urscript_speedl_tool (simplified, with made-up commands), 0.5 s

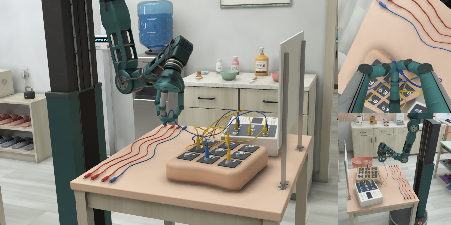R -26 372 1409, -16 99 -7, 33 12 94, 3, tips 0 -5 147, 11 6 150, -10 6 150. Base. Camera 552, -1 24 97, 100 4 0

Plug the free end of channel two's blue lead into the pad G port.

speedl(in_tool([-0.116, 0.097, -0.057, -0.73, -0.45, -0.71]), a=5)
rq_move(255)
set_thumb([0.000, 0.000, 0.000])
set_index([0.000, 0.000, 0.000])
set_middle([0.000, 0.000, 0.000])
set_base([0.000, 0.000, 0.000])
